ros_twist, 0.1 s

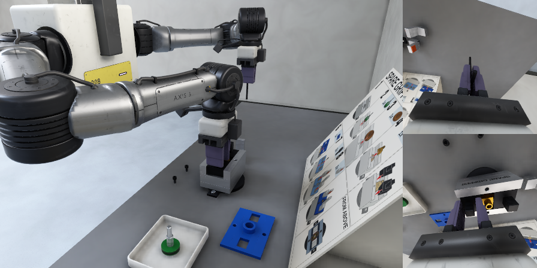R 502 -152 84, 0 0 -100, 3 100 0, 25. L 471 200 186, 0 0 -100, 0 100 0, 5. Base. Camera 701 -684 390, -38 83 -40, 91 41 -2

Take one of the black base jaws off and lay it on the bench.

right_twist: {linear: {x: 0.000, y: 0.000, z: 0.000}, angular: {x: 0.00, y: 0.00, z: 0.00}}
right_gripper: {position: 0.000}
left_twist: {linear: {x: 0.000, y: 0.000, z: 0.000}, angular: {x: 0.00, y: 0.00, z: 0.00}}
left_gripper: {position: 0.000}
cmd_vel: {linear: {x: 0.000, y: 0.000}, angular: {z: 0.00}}
